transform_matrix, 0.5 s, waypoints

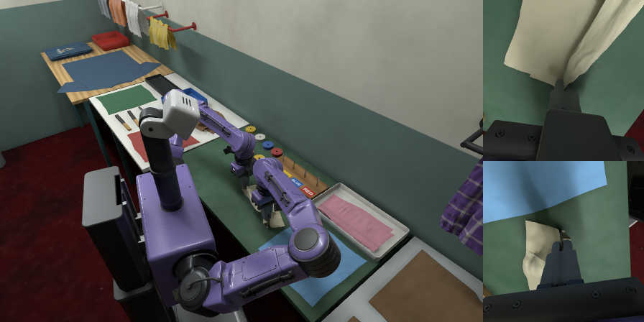R 352 10 61, 0 0 -100, -99 -16 0, 3. L 345 210 35, 0 0 -100, -96 -28 0, 2. Base. Camera 47 -633 887, 25 73 -63, 94 -35 -3
right matrix: 0.165 -0.986 -0.005 0.352 -0.986 -0.165 0.004 0.010 -0.005 0.004 -1.000 0.061; gripper: 0.003
left matrix: 0.277 -0.961 -0.002 0.345 -0.961 -0.277 0.002 0.210 -0.002 0.002 -1.000 0.035; gripper: 0.002
base: 0.000 0.000 0.000

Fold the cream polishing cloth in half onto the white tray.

right matrix: 0.142 -0.990 -0.004 0.350 -0.990 -0.142 0.002 0.008 -0.003 0.003 -1.000 0.040; gripper: 0.000
left matrix: 0.277 -0.961 -0.003 0.345 -0.961 -0.277 0.002 0.210 -0.003 0.002 -1.000 0.035; gripper: 0.001
